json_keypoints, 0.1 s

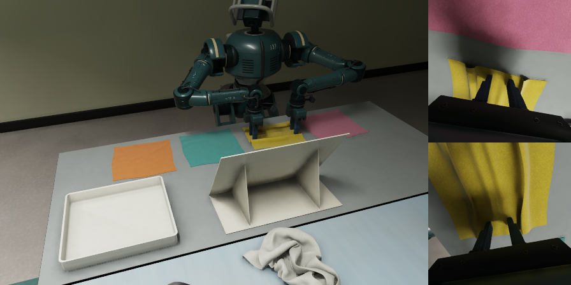R 360 -109 15, -1 0 -100, 100 -1 -1, 33. L 364 92 16, 0 0 -100, 100 -1 0, 33. Base. Camera 1619 -577 807, -83 19 -53, 24 97 -2
{"right": {"points": [361.3, -108.7, 134.7, 334.1, -108.3, 14.8, 386.8, -108.8, 14.5]}, "left": {"points": [364.0, 91.2, 135.5, 390.2, 91.4, 15.5, 337.3, 91.9, 15.6]}, "base": [0.0, 0.0, 0.000]}

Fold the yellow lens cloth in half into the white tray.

{"right": {"points": [361.3, -108.7, 131.2, 334.1, -108.3, 11.4, 386.8, -108.8, 11.1]}, "left": {"points": [363.9, 91.2, 131.6, 390.1, 91.4, 11.5, 337.2, 92.0, 11.6]}, "base": [0.0, -0.1, 0.000]}
